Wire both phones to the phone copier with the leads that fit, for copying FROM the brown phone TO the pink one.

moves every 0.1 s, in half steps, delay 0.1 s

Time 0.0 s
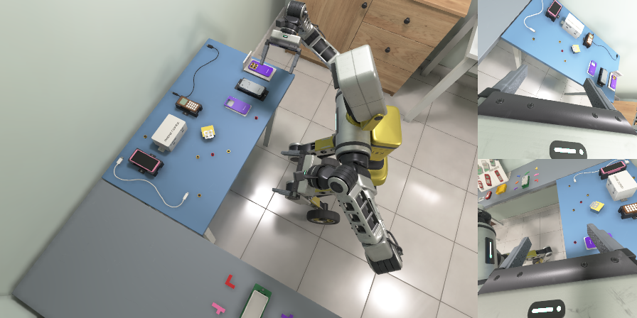C568 R535720434469556423410509543110e581748507 L532711326435568535524475594110e606716262

hold
R500496500 L500496500
R500482500e500482500 L500482500e500482500
R500466500e500466500 L500466500e500466500
R500454500e497456499 L500454500e501454502
R500450500e495454498 L500450500e503450503
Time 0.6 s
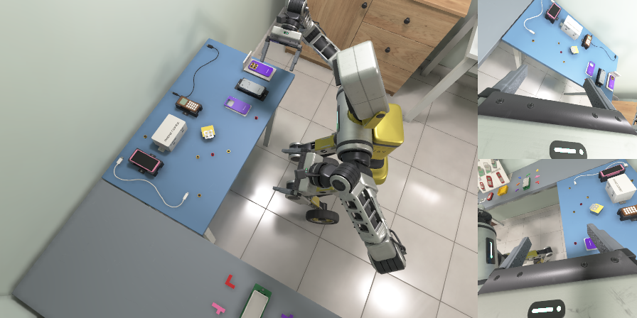C568 R535714434469556423410509543110e581744507 L532706326435568535524475594110e606712263

R500452500e497454499 L500452500e503452501
R500456500e500456500 L500456500e500456500
R500458500e500458500 L500458500e500458500
R500460500e503460501 L500460500e500460500
R500470500e506466504 L500470500e497470497
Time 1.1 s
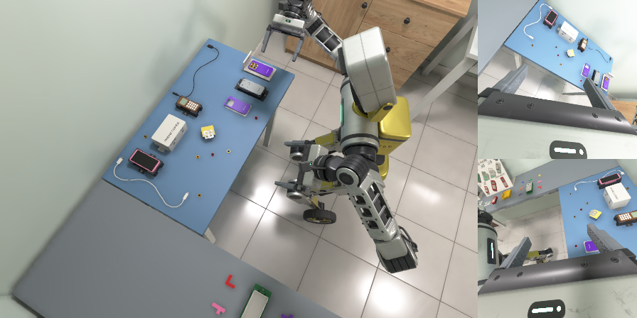C568 R535702434469556423410509543110e580732506 L532693326435568535524475594110e606699263

R500486500e508480503 L500486500e493484494
L500496500e497496497
hold
hold
hold
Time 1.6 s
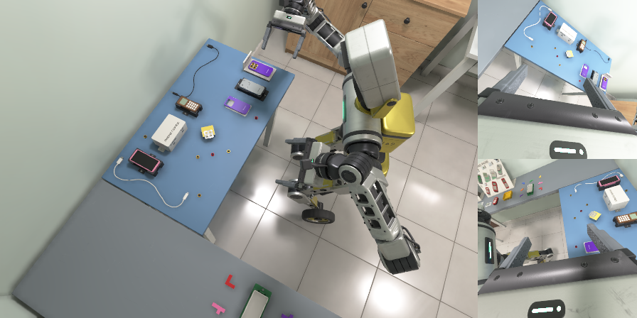C568 R535699434469556423410509543110e581727507 L532690326435568535524475594110e605695262

hold
B501500504
B502500513
B503500524
B504500534
R499498498 B506500543
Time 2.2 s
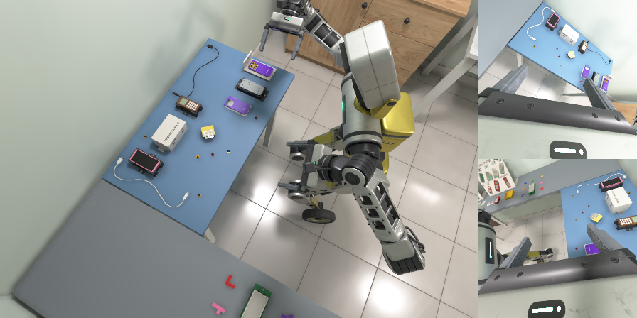C568 R533699431471556422409509540110e576727505 L534690322434568532521475595110e610695262

L501500497 B508500552
B509501560
B509501566
B510501571
R500500500 B510501575
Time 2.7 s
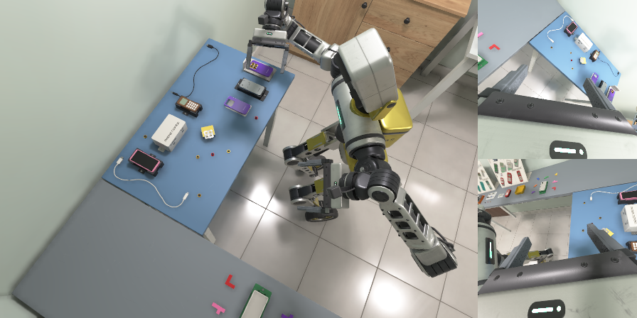C568 R521699411488556418403509520110e548727492 L544690305429568518501475597110e631696261

B511501578
R501500497 B511500579
B511500578
B510501576
B510501573
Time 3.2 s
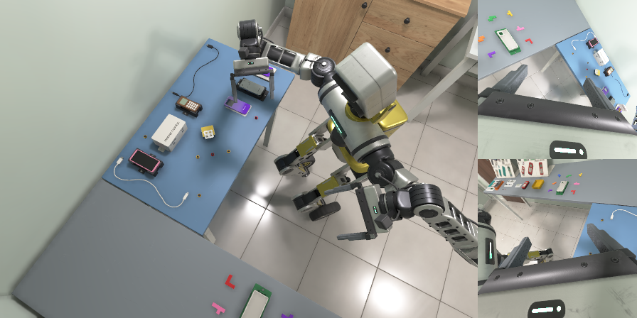C568 R512699380513556418401509491110e514727465 L566690286427568496473475593110e661696269

B509501568
B509500561
R499500503 B508500554
B506500546
B505501537
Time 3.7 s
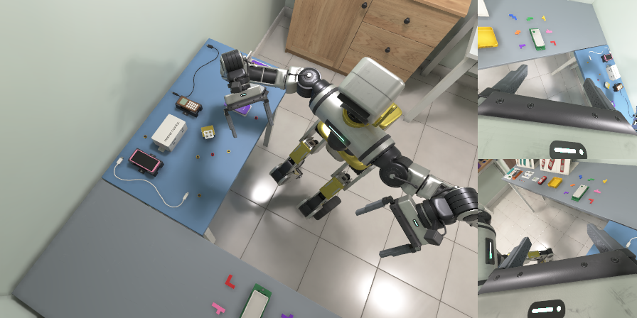C568 R512699353533556424406509467110e493727436 L587690274430568478450475583110e684696282

B504500527
L498500501 B502500516
R499500503 L496500502 B502500506
B508500500
B520500499
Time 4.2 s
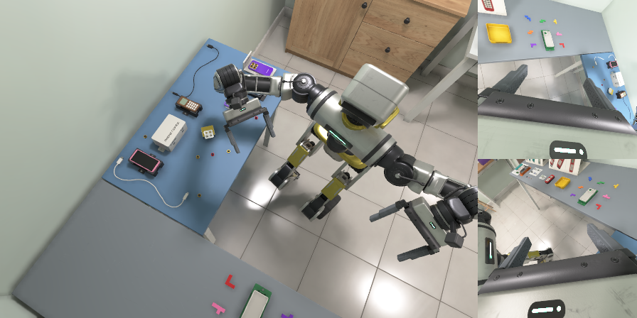C568 R514699343539556427410509458110e487727424 L595690272432568472443475578110e691695288

B534500500
B546500501
B554500501
B559500500
B561500500
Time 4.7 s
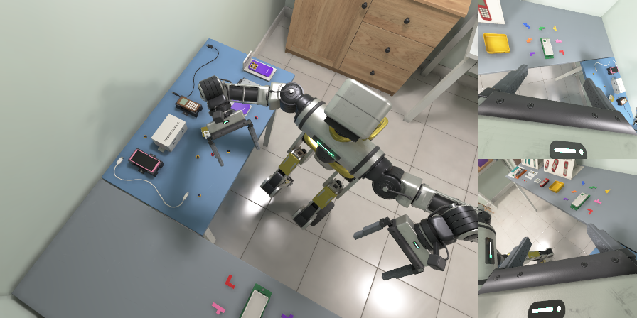C568 R499699330539556427409509459110e473727411 L581690258432568472443475578110e677695275

B560500500
B554500501
B546500501
B535500500
B523500500
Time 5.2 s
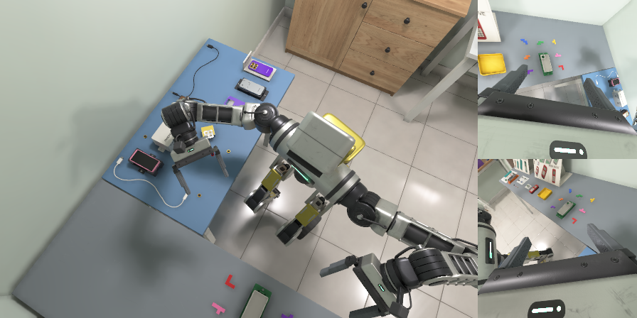C568 R476699309539556427410509458110e450727390 L558690237432568472443475578110e654695254

B510500500
B502500496
B500500489
B502500481
B504500473
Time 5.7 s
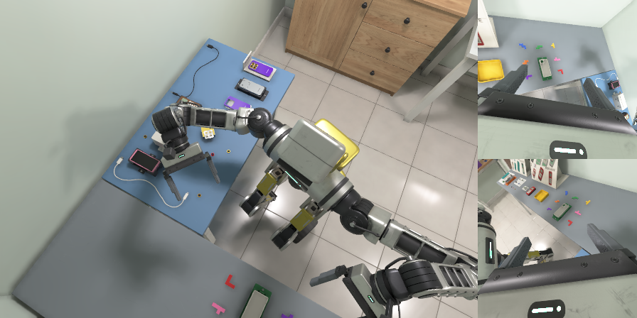C568 R472699306538556426409509460110e446727387 L552690233432568473444475579110e648695248

R498500501 L497500499 B506500465
L498500501 B507500458
B507500451
B508500445
R501500502 B509499439
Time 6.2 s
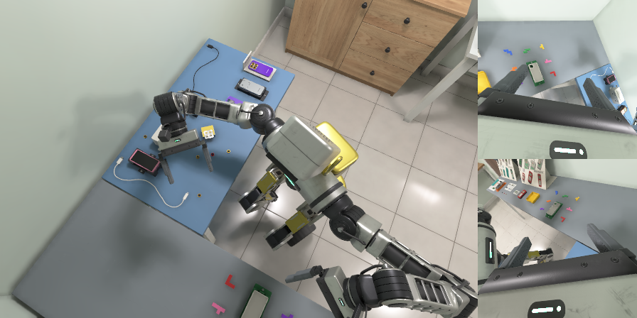C568 R465699318527556422404509473110e451727402 L534690234429568483456475586110e632695236

L498500501 B510499434
B510499429
B510499425
B511499422
B511500420
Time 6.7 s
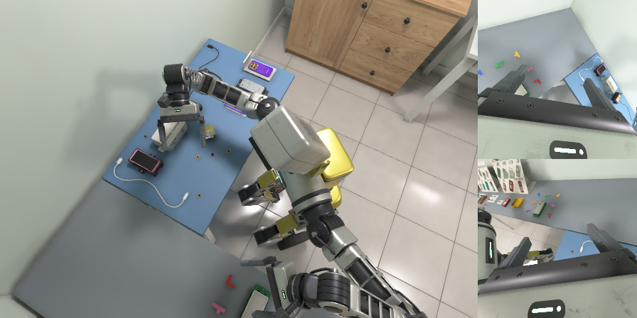C568 R458699342506556417400509499110e466727427 L503690243427568502480475595110e598695220

B511500419
L500500500 B512499419
R501500502 B512499419
B511499419
B511499421
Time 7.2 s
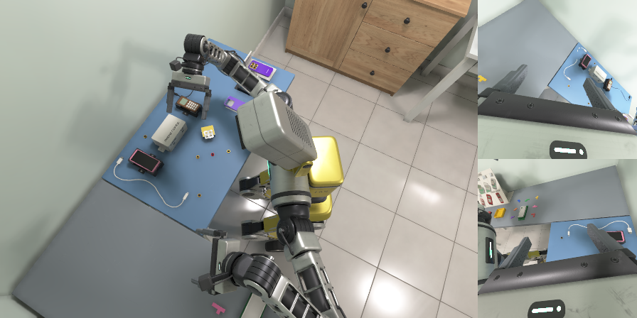C568 R458699371481556419405509529110e492727449 L471690264431568524509475596110e554695212

B511499424
B510499428
B510499432
L502498499 B509500437
B508500443
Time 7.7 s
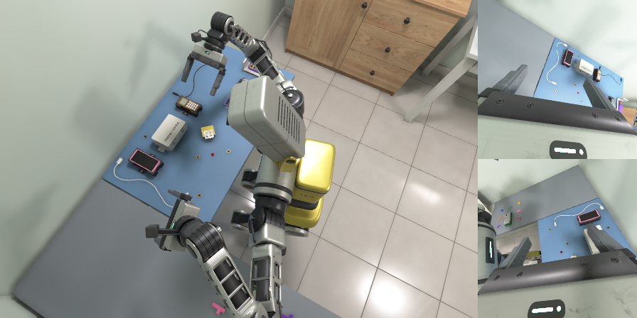C568 R466699398459556428417509555110e520727463 L448690290440568543536475590110e513695218

R499500498 B507500449
B506500455
B505500462
L501500497 B504500470
B503500478
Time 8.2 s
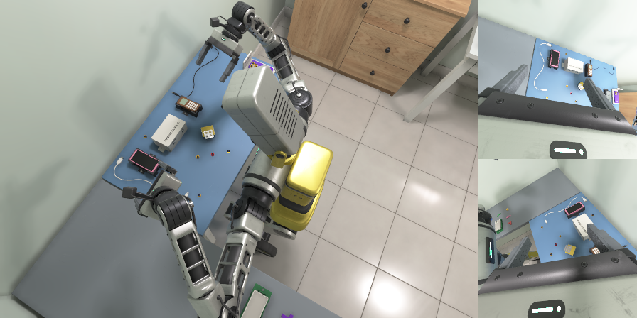C568 R475699413446556437429509569110e541727467 L437690311450568553552475581110e487695227

R499500498 B502500486
R497500499
L499500498
hold
hold
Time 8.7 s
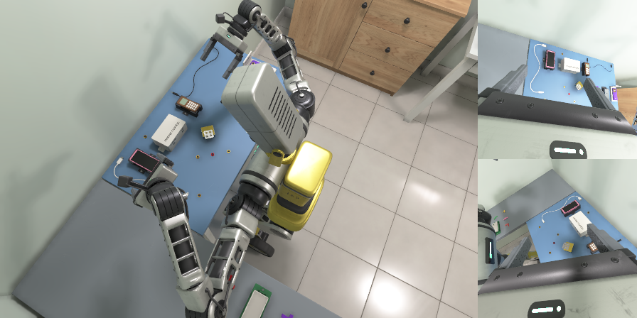C568 R477699416443556439432509573110e545727467 L435690316452568556556475579110e481695230

hold
hold
L493500499502502499500
L481500495504504500500
L466502490509508501500e486526497
L453504487511510500500e481532497
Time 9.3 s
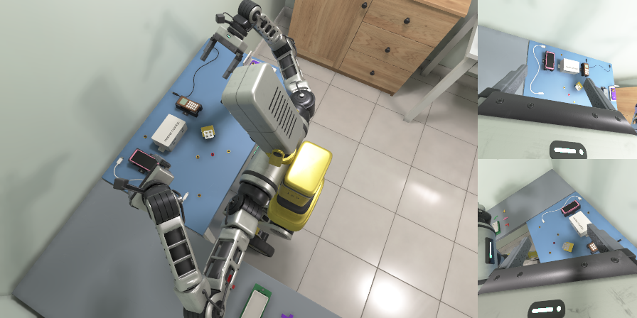C568 R477699416443556439432509573110e545727467 L433690315453567557557474578110e480697230

L440510486513514501500e471544499
L425522486514516503500e464554502
L413534489515516505500e457564507
L405550496513518505500e452568514
L401568507511520506500e451570523
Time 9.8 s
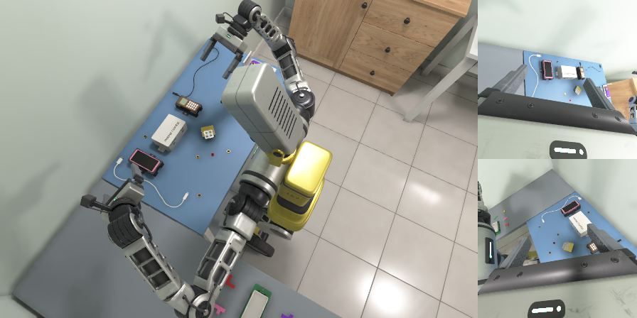C568 R477699416443556440432509573110e545727467 L413696312462557573569465564110e472710230

Re501500502 L400586520509522507500e446568531
L402602536506522510500e442566542
L413614556501524513500e445562549
L427624569497524514500e447554555
L443626580494526516500e451548559
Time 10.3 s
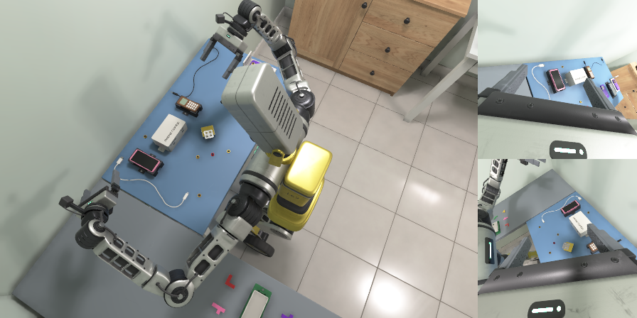C568 R477699416443556440432509573110e546727467 L387723321475550583584469544110e456729240

L456626588490528517500e453542565
L470618588487528521500e458534565
L483606585487526521500e466526560
L494594578486524519500e472522557
L500578567487522516500e476514551
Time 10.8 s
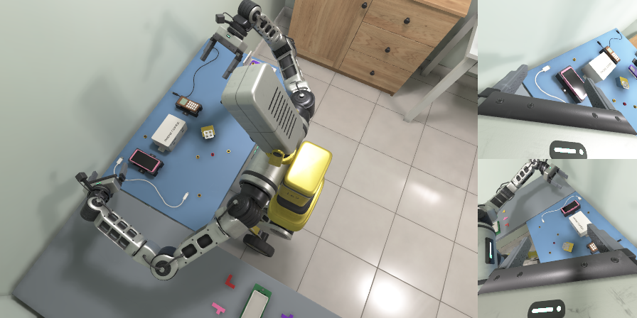C568 R477699416443556440432509573110e545727467 L378755345488556582597488522110e444739258

L503562553489520515500e481508543
L503546538492514512500e487506531
L504530524494508507500e491504521
L503512512497504503500
L499502503
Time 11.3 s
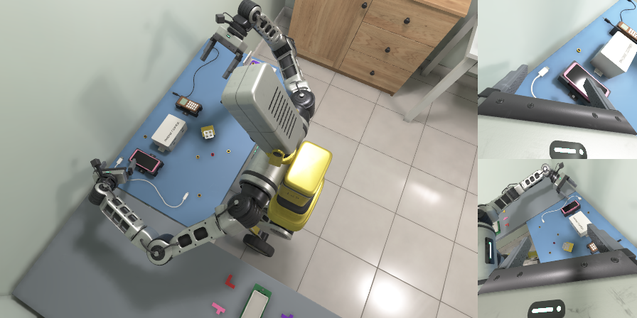C568 R477699416443556440432509573110e545727467 L379769356494561579600499509110e439742269

hold
hold
hold
L494508507500500500479
L485518515500500500460
L472534527500500500460
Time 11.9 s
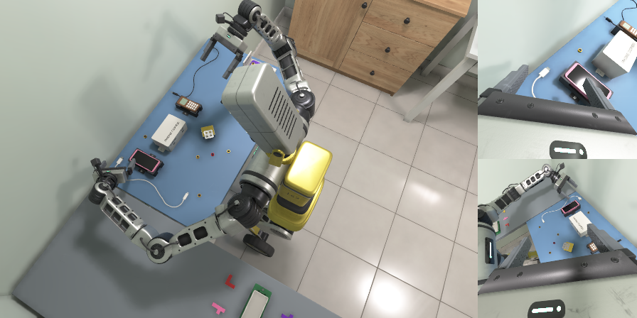C568 R477699416443556440432509573110e545727467 L378770357494561579600500508092e439742270

L463546535498500501460
L464552534
L472548527
L486538512
L495528504
